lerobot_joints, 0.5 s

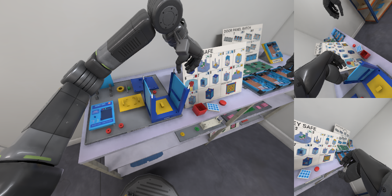R joints 131 69 -87 116 67 -92 61, 498 -352 303, 25 -9 -96, 91 -33 26, 20, tips 15 29 124, 21 64 125, 4 64 125, -13 65 121, -28 67 109. L joints 100 13 -58 88 75 -83 -3, 534 -55 254, 26 5 -97, -34 94 -4, 20, tips 15 -29 124, 22 -64 125, 4 -65 126, -12 -65 121, -27 -67 109. Torso joints 190. Base. Head 12 38. Camera 154 15 473, 67 16 -73, 20 -98 -3
{"right_j1.pos": 130.7, "right_j2.pos": 68.5, "right_j3.pos": -86.7, "right_j4.pos": 115.9, "right_j5.pos": 67.1, "right_j6.pos": -92.3, "right_j7.pos": 61.4, "right_grip.pos": 21, "right_thumb_x.pos": 14.7, "right_thumb_y.pos": 29.2, "right_thumb_z.pos": 124.1, "right_index_x.pos": 20.6, "right_index_y.pos": 64.3, "right_index_z.pos": 125.1, "right_middle_x.pos": 4.4, "right_middle_y.pos": 63.9, "right_middle_z.pos": 125.4, "right_ring_x.pos": -12.8, "right_ring_y.pos": 64.9, "right_ring_z.pos": 121.4, "right_little_x.pos": -27.6, "right_little_y.pos": 66.6, "right_little_z.pos": 109.4, "left_j1.pos": 100.4, "left_j2.pos": 13.5, "left_j3.pos": -58.2, "left_j4.pos": 88.2, "left_j5.pos": 75.2, "left_j6.pos": -83.0, "left_j7.pos": -2.9, "left_grip.pos": 21, "left_thumb_x.pos": 14.8, "left_thumb_y.pos": -29.0, "left_thumb_z.pos": 124.4, "left_index_x.pos": 21.5, "left_index_y.pos": -64.3, "left_index_z.pos": 125.3, "left_middle_x.pos": 3.6, "left_middle_y.pos": -64.6, "left_middle_z.pos": 125.7, "left_ring_x.pos": -12.3, "left_ring_y.pos": -65.1, "left_ring_z.pos": 121.2, "left_little_x.pos": -27.2, "left_little_y.pos": -66.5, "left_little_z.pos": 109.0, "t1.pos": 189.7, "forward.pos": 0.0, "left.pos": 0.0, "turn_left.pos": 0.0, "pan.pos": 11.6, "tilt.pos": 38.0}

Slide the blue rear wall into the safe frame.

{"right_j1.pos": 130.7, "right_j2.pos": 68.5, "right_j3.pos": -86.6, "right_j4.pos": 115.9, "right_j5.pos": 67.2, "right_j6.pos": -92.3, "right_j7.pos": 61.3, "right_grip.pos": 21, "right_thumb_x.pos": 14.7, "right_thumb_y.pos": 29.1, "right_thumb_z.pos": 124.1, "right_index_x.pos": 20.9, "right_index_y.pos": 63.7, "right_index_z.pos": 125.1, "right_middle_x.pos": 4.4, "right_middle_y.pos": 63.4, "right_middle_z.pos": 125.4, "right_ring_x.pos": -12.7, "right_ring_y.pos": 65.0, "right_ring_z.pos": 121.4, "right_little_x.pos": -27.9, "right_little_y.pos": 66.3, "right_little_z.pos": 109.6, "left_j1.pos": 101.0, "left_j2.pos": 14.9, "left_j3.pos": -58.0, "left_j4.pos": 88.8, "left_j5.pos": 75.1, "left_j6.pos": -83.7, "left_j7.pos": -1.2, "left_grip.pos": 21, "left_thumb_x.pos": 14.6, "left_thumb_y.pos": -29.1, "left_thumb_z.pos": 124.4, "left_index_x.pos": 21.7, "left_index_y.pos": -64.2, "left_index_z.pos": 125.3, "left_middle_x.pos": 3.6, "left_middle_y.pos": -65.1, "left_middle_z.pos": 125.8, "left_ring_x.pos": -12.2, "left_ring_y.pos": -65.2, "left_ring_z.pos": 121.1, "left_little_x.pos": -27.2, "left_little_y.pos": -66.6, "left_little_z.pos": 109.0, "t1.pos": 189.4, "forward.pos": 0.0, "left.pos": 0.0, "turn_left.pos": 0.0, "pan.pos": 11.5, "tilt.pos": 38.0}
